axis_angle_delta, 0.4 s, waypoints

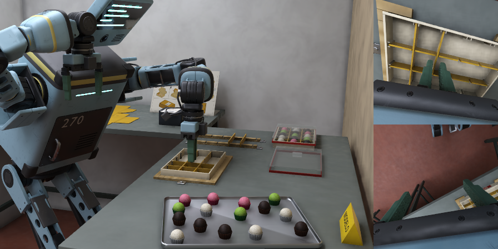R 319 -175 245, 0 0 -100, 0 100 0, 110. L 577 36 42, 0 0 -100, -36 93 0, 14. Base. Camera 1393 -1108 458, -58 79 -22, 81 59 1

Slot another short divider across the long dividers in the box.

right position: 0.0 0.0 0.0
left position: -1.0 5.1 3.4; rotation: 0.00 -0.01 1.00 13.3; gripper: 2.2
